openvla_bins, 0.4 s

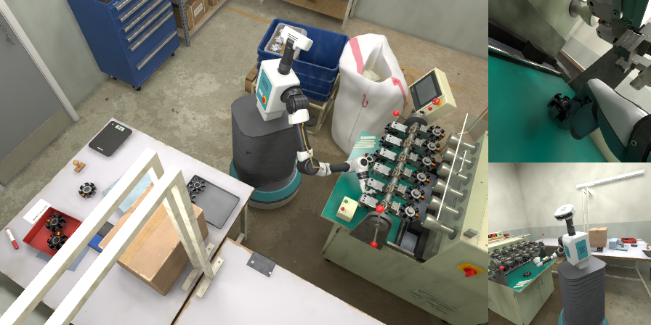R 706 221 1913, 11 88 45, 20 43 -88, 0, tips 21 44 80, 17 48 125, 6 44 75, -10 40 66, -22 39 59. Base. Camera 2469, 0 -53 -85

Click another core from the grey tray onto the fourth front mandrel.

118 106 141 130 128 128 0 128 128 128 128 127 128 128 128 128 128 128 128 128 128 128 128 128 128
